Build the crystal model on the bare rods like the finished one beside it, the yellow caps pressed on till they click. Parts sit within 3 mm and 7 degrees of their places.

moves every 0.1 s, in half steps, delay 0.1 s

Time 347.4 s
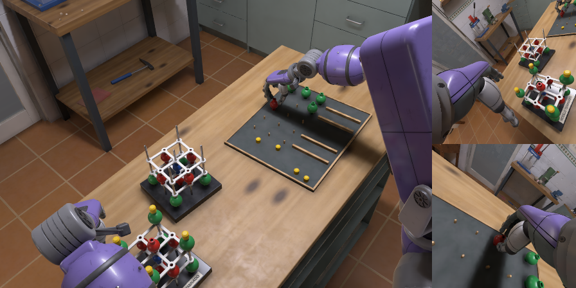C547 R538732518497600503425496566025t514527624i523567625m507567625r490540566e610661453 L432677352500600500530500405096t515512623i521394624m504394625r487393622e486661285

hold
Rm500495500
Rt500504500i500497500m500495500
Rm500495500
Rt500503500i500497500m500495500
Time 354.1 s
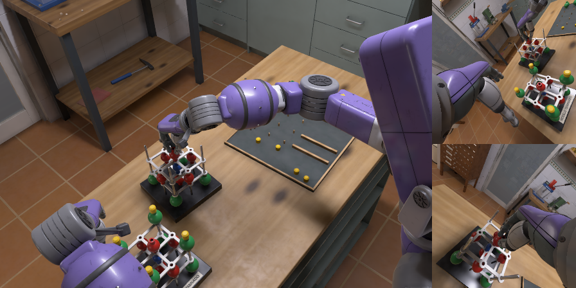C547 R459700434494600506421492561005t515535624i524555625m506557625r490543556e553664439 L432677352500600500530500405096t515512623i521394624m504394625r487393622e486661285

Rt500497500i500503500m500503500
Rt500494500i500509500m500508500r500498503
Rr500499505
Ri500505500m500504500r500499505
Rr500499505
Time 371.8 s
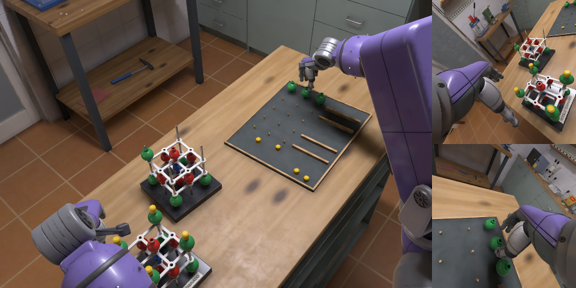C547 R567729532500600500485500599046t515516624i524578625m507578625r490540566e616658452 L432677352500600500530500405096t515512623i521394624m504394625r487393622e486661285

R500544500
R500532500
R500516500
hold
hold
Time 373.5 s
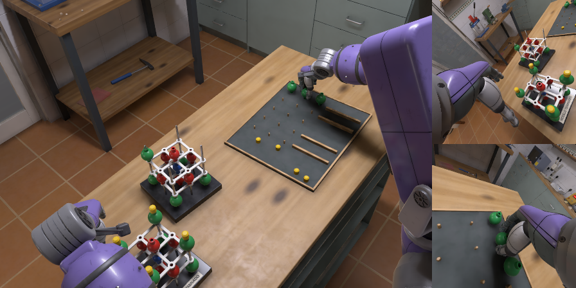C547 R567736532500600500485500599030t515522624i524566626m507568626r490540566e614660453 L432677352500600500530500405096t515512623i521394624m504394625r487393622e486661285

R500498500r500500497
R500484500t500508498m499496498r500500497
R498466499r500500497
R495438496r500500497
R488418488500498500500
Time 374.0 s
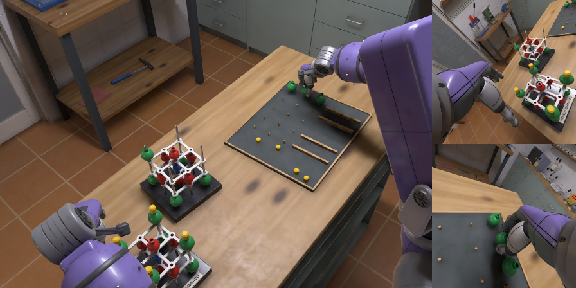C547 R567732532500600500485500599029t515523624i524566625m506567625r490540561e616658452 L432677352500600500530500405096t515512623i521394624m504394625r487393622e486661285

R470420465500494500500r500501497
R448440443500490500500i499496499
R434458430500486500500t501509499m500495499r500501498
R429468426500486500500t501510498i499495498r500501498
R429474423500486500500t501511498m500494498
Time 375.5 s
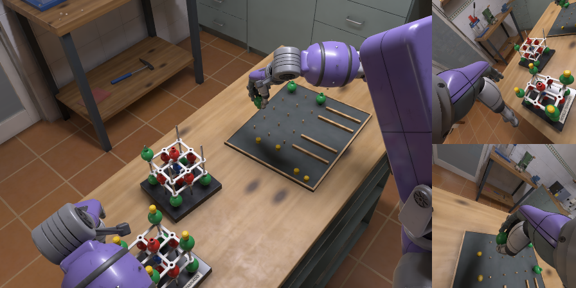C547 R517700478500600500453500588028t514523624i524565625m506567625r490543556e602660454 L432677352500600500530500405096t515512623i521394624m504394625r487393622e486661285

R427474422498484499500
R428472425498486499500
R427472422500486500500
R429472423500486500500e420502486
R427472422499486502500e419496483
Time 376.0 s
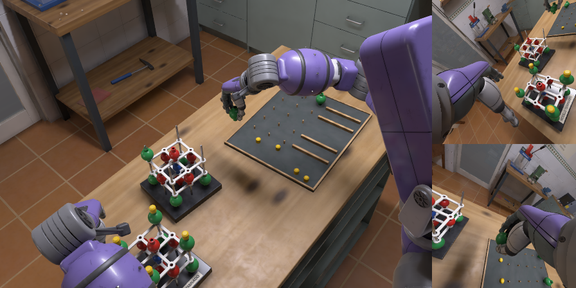C547 R497693457500600500441500581029t514523624i524566626m506567626r490543556e582663452 L432677352500600500530500405096t515512623i521394624m504394625r487393622e486661285

R427474422499486502500
R428478420500484500500
R428478420500484500500
R428486420500486500500
R426492419500486500500
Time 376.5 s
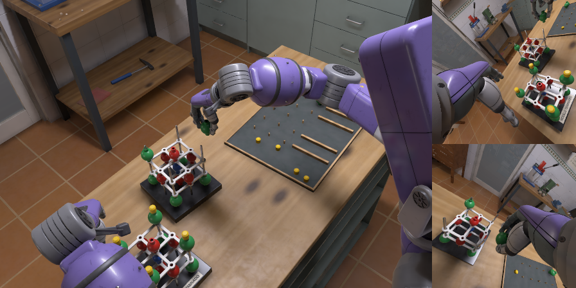C547 R478686437500600500431500572028t514523624i524566626m506567626r490543556e559663444 L432677352500600500530500405096t515512623i521394624m504394625r487393622e486661285

R427496422500484500500
R430498424501484503500e434488452
R435500428501486503500
R453506450499492502500t500509498m500495498
R472514471500494500500t500508499i500497499m500496499
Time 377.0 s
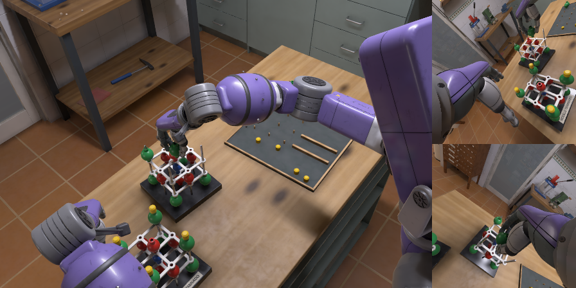C547 R460686417500600500422500562028t514523624i524566626m506567626r490543556e543661432 L432677352500600500530500405096t515512623i521394624m504394625r487393622e486661285

R488510488
R497504496
Rt501508498
hold
hold
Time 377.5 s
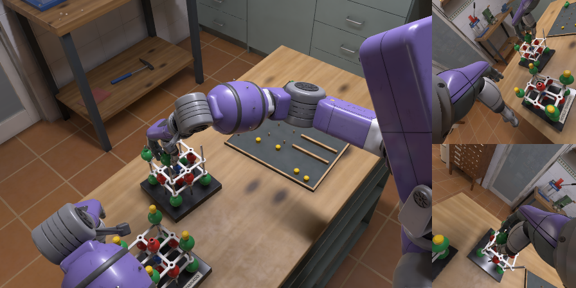C547 R457687414500600500421500561028t514523624i524566625m506568626r490543556e542662430 L432677352500600500530500405096t515512623i521394624m504394625r487393622e486661285

R499502502499500497500
R499502502498500495500
R498502499498500495500
R498504499498500495500
R498512499
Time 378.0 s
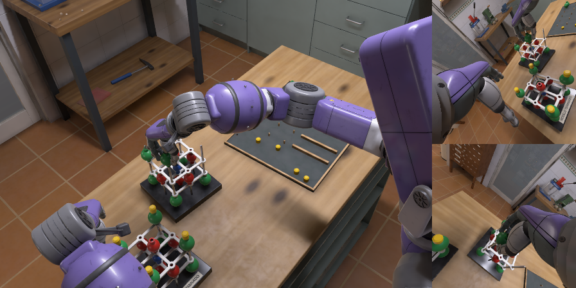C547 R457688414503600499421503561028t514523624i524566625m506568626r490543556e541661429 L432677352500600500530500405096t515512623i521394624m504394625r487393622e486661285

R500520500
R500528500
R500536500
R500548500
R500558500
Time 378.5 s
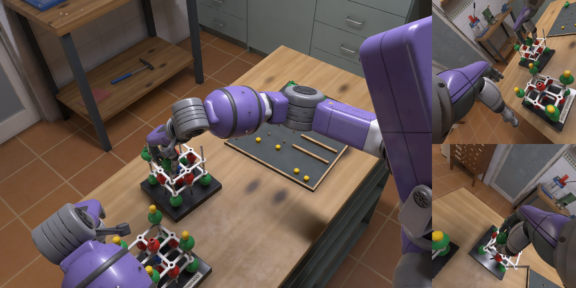C547 R457695414504600499421504561028t514523624i524566625m506568626r490543556e542666429 L432677352500600500530500405096t515512623i521394624m504394625r487393622e486661285

R500552500
R500536500
R500520500
hold
hold
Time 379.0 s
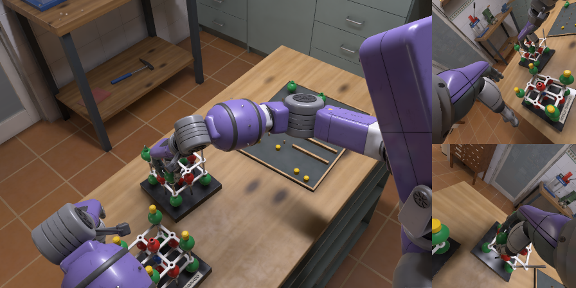C547 R457705414504600499421504561028t514523624i524566625m506568626r490543556e543670429 L432677352500600500530500405096t515512623i521394624m504394625r487393622e486661285

hold
Rt501504499i500499499m500498499
Rt499500500i500499500m500499500
Rt500499500i500501500m500501500
Rt500499500i500502500m500502500
Rt500498500i500503500m500503500
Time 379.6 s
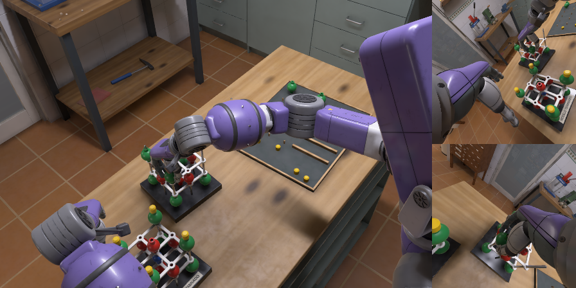C547 R457705414504600499421504561031t514521624i524567625m506569626r490543556e543670429 L432677352500600500530500405096t515512623i521394624m504394625r487393622e486661285

Rt500497500i500503500m500503500
Rt501495500i500508500m500507500r500498504
Rt501497500r500497506
Rt501499500m500503499r500497507
Rr500499506
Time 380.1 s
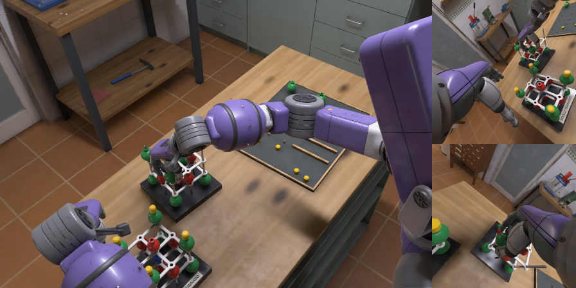C547 R457705414504600499421504561043t515517624i524575625m506576626r490540562e543670429 L432677352500600500530500405096t515512623i521394624m504394625r487393622e486661285

hold
hold
R500482500t500499500i500502500m500502500r500500501
R502462501e496474503
R511440510
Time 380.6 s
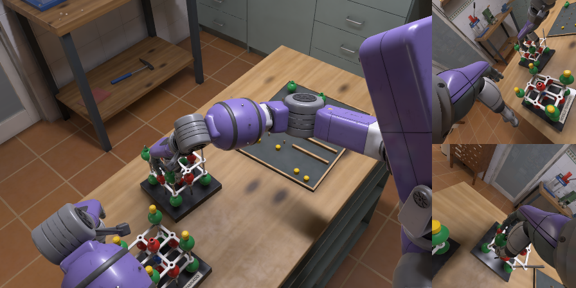C547 R457701414504600499421504561045t515517624i524577625m506577625r490540566e543668430 L432677352500600500530500405096t515512623i521394624m504394625r487393622e486661285

R525434521
R545460540
R561490554
R568512562
R568518562
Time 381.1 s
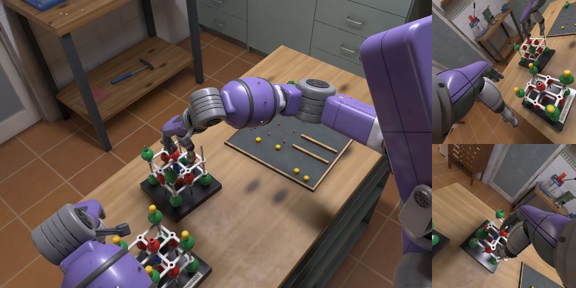C547 R469693425504600499421504561046t515517624i524578625m506578625r490540566e554666440 L432677352500600500530500405096t515512623i521394624m504394625r487393622e486661285

R569520560500500500500e579506547
R569520560e582502542
R570520563500500500500e584500537
R566518561e583496531
R567520559
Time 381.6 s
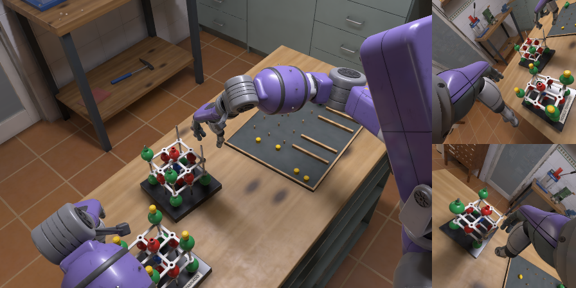C547 R487698442503600499421503561046t515517624i524578625m506578625r490540566e576666450 L432677352500600500530500405096t515512623i521394624m504394625r487393622e486661285

R569520560500500500500
R568518562
R567520559
R567518559
R570520563500500500500
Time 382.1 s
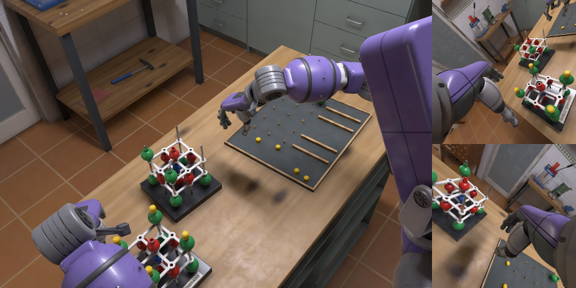C547 R506704457503600499421503561046t515517624i524578625m506578625r490540566e598663454 L432677352500600500530500405096t515512623i521394624m504394625r487393622e486661285

R568518562
R569518560
R569520560
R569520560499498502500
R570520563
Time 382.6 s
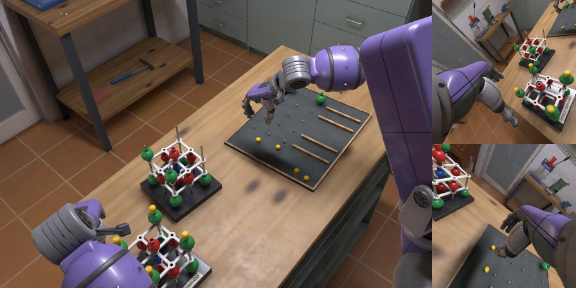C547 R524709474502600499420502560046t515517624i524578625m506578625r490540566e617654452 L432677352500600500530500405096t515512623i521394624m504394625r487393622e486661285

R568518562
R568520562
R569520560
R568520557
R570518561502500501500e526484488
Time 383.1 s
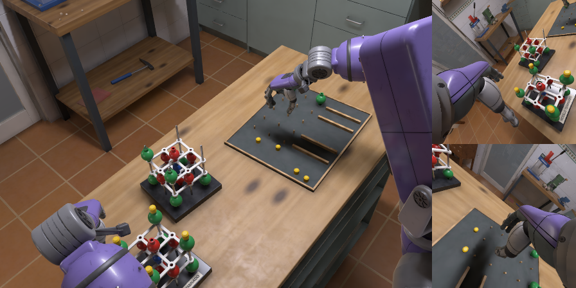C547 R542714490502600499420502560046t515517624i524578625m506578625r490540566e628646449 L432677352500600500530500405096t515512623i521394624m504394625r487393622e486661285

R568520562
R568520562
R570520563500500500500
R569518560
R567518559
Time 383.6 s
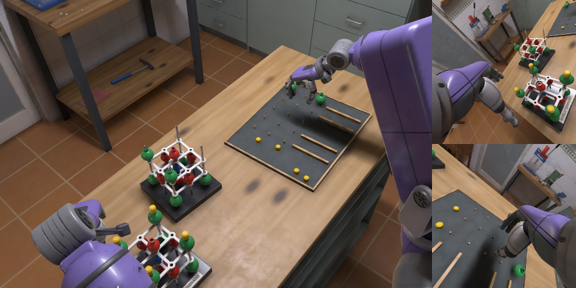C547 R560719506501600500420501560046t515517624i524578625m506578625r490540566e632644447 L432677352500600500530500405096t515512623i521394624m504394625r487393622e486661285

R567520559
R566520561
R562518555501498503500
R553514546
R535510533
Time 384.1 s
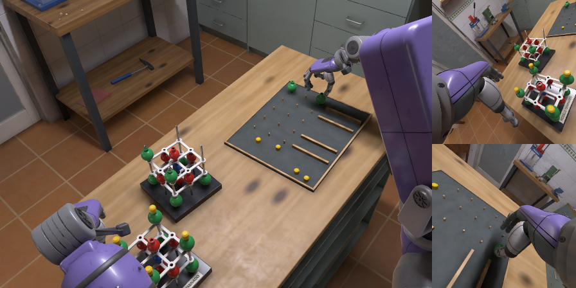C547 R578724521499600500420500559046t515517624i524578625m506578625r490540566e630649448 L432677352500600500530500405096t515512623i521394624m504394625r487393622e486661285

R517506515
hold
R500500500
hold
R500502500
R500514500
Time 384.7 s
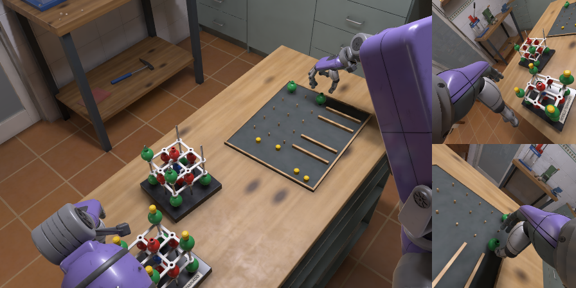C547 R579724523500600500420500559046t515517624i524578625m506578625r490540566e629650448 L432677352500600500530500405096t515512623i521394624m504394625r487393622e486661285

R500528500501500498500
R502542501
R502548501
R500544500
R500532500
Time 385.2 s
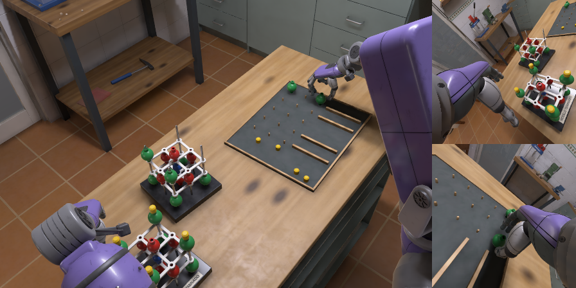C547 R579734523500600500420500559046t515517624i524578625m506578625r490540566e625653450 L432677352500600500530500405096t515512623i521394624m504394625r487393622e486661285

R500516500
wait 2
R500500500t500503500i500497500m500498500
Rt500505500i500495500m500496500
Rm500496500
Rt500504500i500495500m500496500
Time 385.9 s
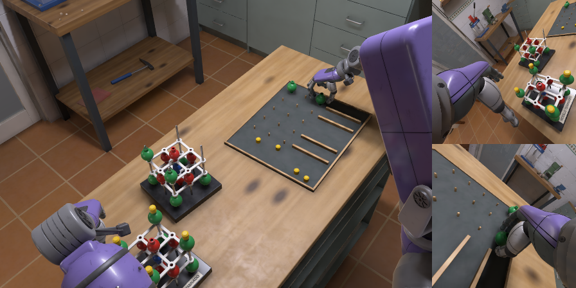C547 R579736523500600500420500560039t515520624i524574625m506575625r490540566e625654450 L432677352500600500530500405096t515512623i521394624m504394625r487393622e486661285

Rt500504500i500495500m500496500
Ri500495500m500496500
Rt500504500i500495500m500496500
Rt500499500i499498500m500496500
Ri499500500m500496500
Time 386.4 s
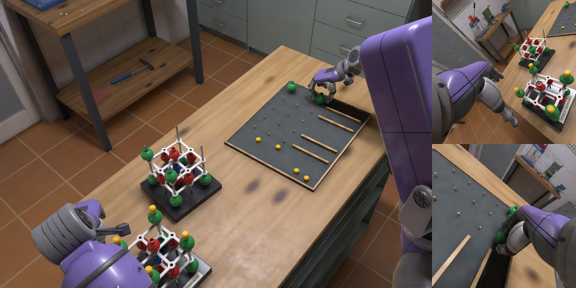C547 R579736523500600500420500560030t515523624i524568626m506569625r490540566e625654450 L432677352500600500530500405096t515512623i521394624m504394625r487393622e486661285

Rt501503500i499498500m500501500
Rt501509498i500496499m500500499r500500499
Rt501511498i500495499m500499499r500500497
R500498500m500497499
R500484500i499494499r500500497
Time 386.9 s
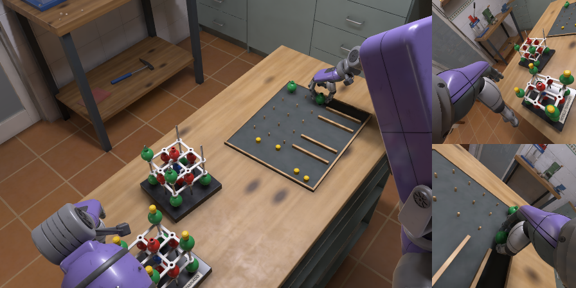C547 R579736523500600500420500560029t515524624i524568626m506569625r490540564e625654450 L432677352500600500530500405096t515512623i521394624m504394625r487393622e486661285

R498464499m500496499r500500497
R495436497
R485420490m500497499r500500497
R460426476
R432442460r500501497
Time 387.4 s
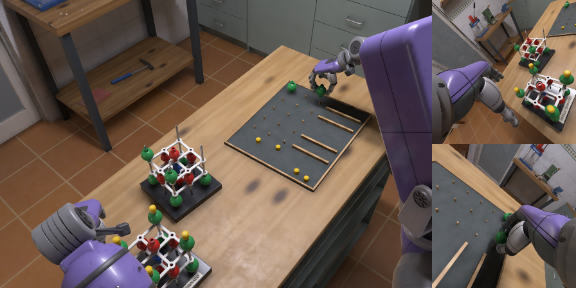C547 R577722521500600501420500560028t515524624i524568626m506568625r490540560e630648448 L432677352500600500530500405096t515512623i521394624m504394625r487393622e486661285

R415458452
R409470449498498499500t501511498i499494498m500497499r500501498e492498503
R408474446497498501500t501512498i499493498m500496499r500501499e488510505
R408474446499498502500r500501499
R406472446r500502499
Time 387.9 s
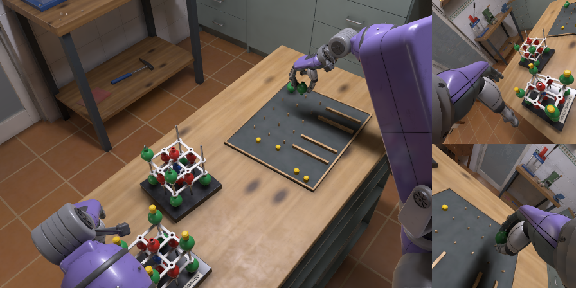C547 R554712508500600500419500559028t515524624i524567625m506568625r490542557e628647448 L432677352500600500530500405096t515512623i521394624m504394625r487393622e486661285

R408474446
R406474447499498502500
R409474449
R406474446t500510498i499494499m500497500
R410474447t500508498
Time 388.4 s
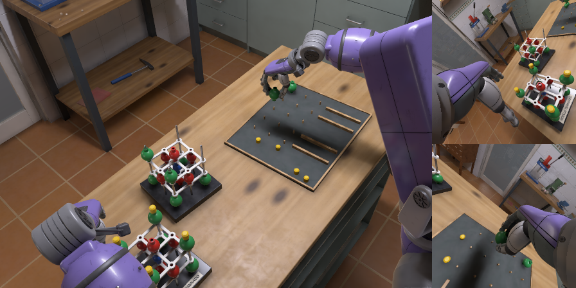C547 R529705494500600500418500557028t515524625i524567625m506568625r490543556e617654452 L432677352500600500530500405096t515512623i521394624m504394625r487393622e486661285

R408474446500498500500m500498499
R406474446
R408474446502498501500i499495499e422520504
R408474446
R410474447500498500500
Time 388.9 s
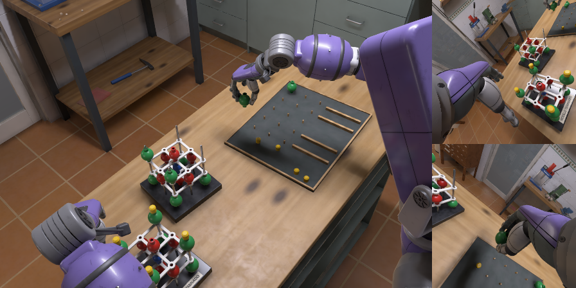C547 R503698479500600500417500556028t514524624i524568626m506568625r490543556e597661454 L432677352500600500530500405096t515512623i521394624m504394625r487393622e486661285

R406476446
R406474446500498500500
R406472446
R408472446
R408474446502498501500
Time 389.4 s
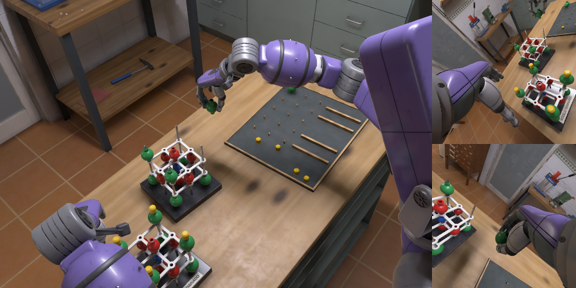C547 R480691466500600499417500555028t514524624i524568626m506568625r490543556e570662449 L432677352500600500530500405096t515512623i521394624m504394625r487393622e486661285

R414476449e414480462
R421478453
R441488465499498502500t502510498i499493498m500496499
R464502478
R484504492
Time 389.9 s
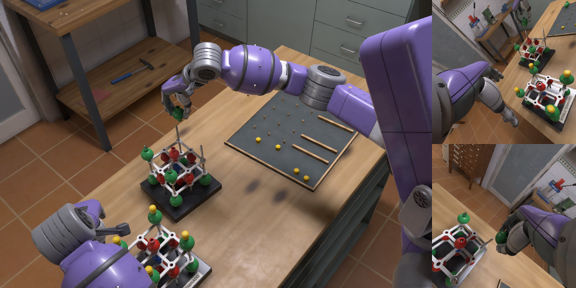C547 R460687454500600499416501554028t515524624i524567626m506568625r490543556e553659440 L432677352500600500530500405096t515512623i521394624m504394625r487393622e486661285

hold
hold
hold
R500502500503500499500
R501504498504500497500
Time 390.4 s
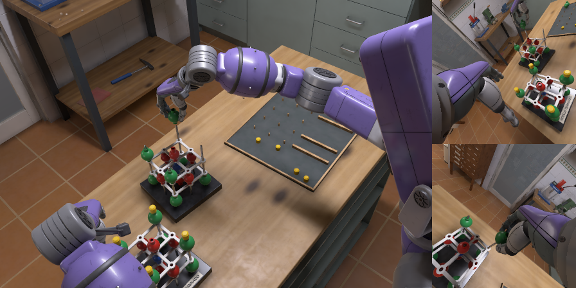C547 R459687454500600500416500554028t515524624i523567626m506568625r490543556e553659440 L432677352500600500530500405096t515512623i521394624m504394625r487393622e486661285

R501506498504500495500
R501506498
R501512498
R500520500501500498500
R500528500
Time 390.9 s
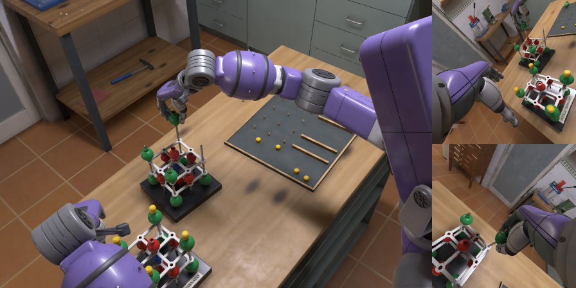C547 R460690453503600502416501554028t515524624i523567626m506568625r490543556e552660439 L432677352500600500530500405096t515512623i521394624m504394625r487393622e486661285

R498534499
R500548500
R500558500
R501554498
R501538498t501512497
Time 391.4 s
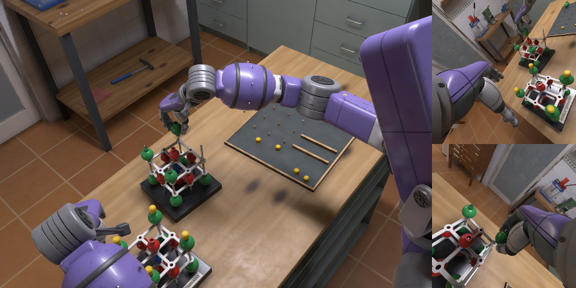C547 R459702453503600503416501554028t515524624i523567626m506568625r490543556e553666439 L432677352500600500530500405096t515512623i521394624m504394625r487393622e486661285

R501520498
hold
Rt502511498i499492498
hold
Rt502508499i499494499
Rt501503500i500498500m500499500
Rt500499500i500501500m500501500
Ri500501500m500501500
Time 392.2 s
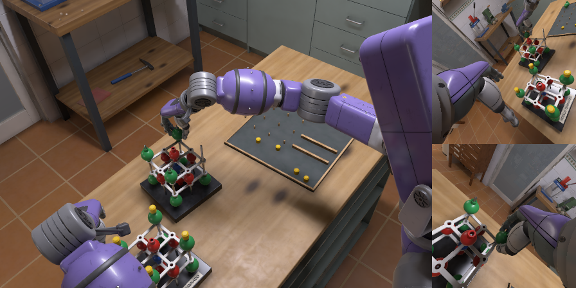C547 R460705453503600503416501554029t514524625i524568626m506569625r490543556e554667439 L432677352500600500530500405096t515512623i521394624m504394625r487393622e486661285

Rt500498500i500502500m500502500
Rt500498500i500502500m500502500
Rt500495500i500507500m500506500r500499502
Rt501495500r500499505
Rr500499505
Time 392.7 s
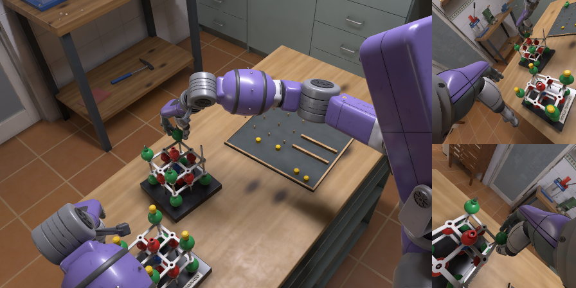C547 R459705453503600503416501554039t514520624i524574626m506574625r490543557e554667439 L432677352500600500530500405096t515512623i521394624m504394625r487393622e486661285

Rm500501500r500499505
Rr500499505
Ri500499500r500499504
Rr500499503
hold
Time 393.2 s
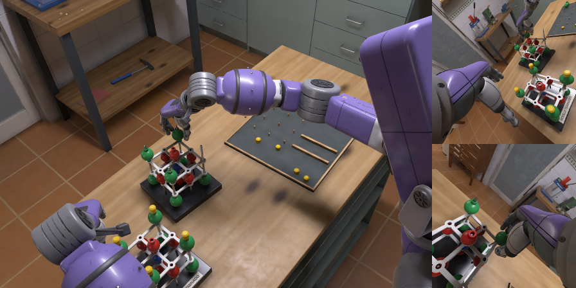C547 R460705453503600503416501554043t515517624i524576626m506576625r490541565e554667439 L432677352500600500530500405096t515512623i521394624m504394625r487393622e486661285

hold
R500484500t500499500i500502500m500501500
R501464503
R511442510500502500500m500501500e505468509
R523434522502506501500t500499500m500501500
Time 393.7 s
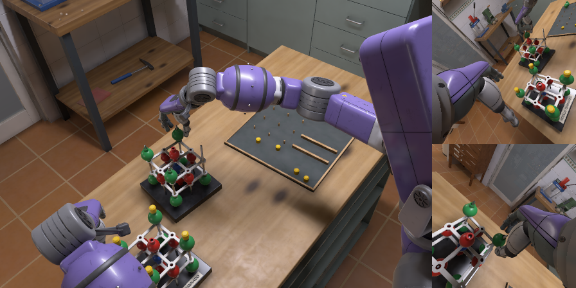C547 R460698454503600503416501554045t515517624i524577626m506577625r490540566e554664440 L432677352500600500530500405096t515512623i521394624m504394625r487393622e486661285

R542458541502510501500
R559494553501514503500
R565518558501514503500
R564522560501514503500
R564524560502516501500
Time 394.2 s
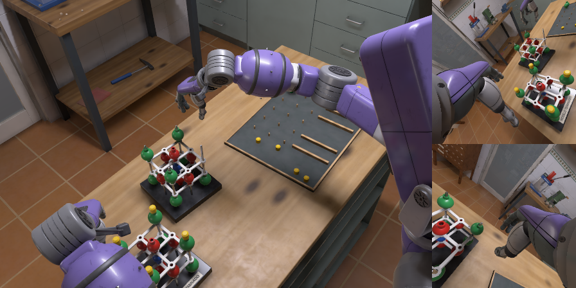C547 R475696468501600504423498564046t515516624i524578626m506578625r490540566e567663448 L432677352500600500530500405096t515512623i521394624m504394625r487393622e486661285

R565522558502516501500
R565522558501514503500
R566524561501514503500e562496519
R566524561502514501500
R562522559504514502500
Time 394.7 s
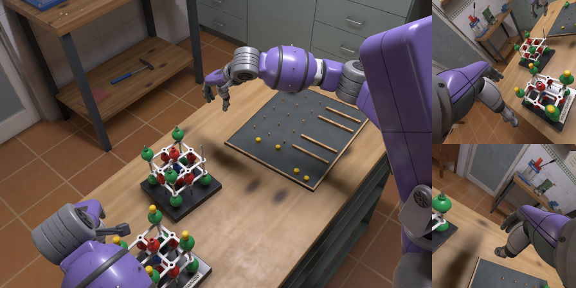C547 R494702485500600506434495575046t515516624i524578626m506578625r490540566e583664453 L432677352500600500530500405096t515512623i521394624m504394625r487393622e486661285

R563522557503516504500
R565524558501516503500
R564524560502514501500
R564524560502514501500
R565522558502514501500
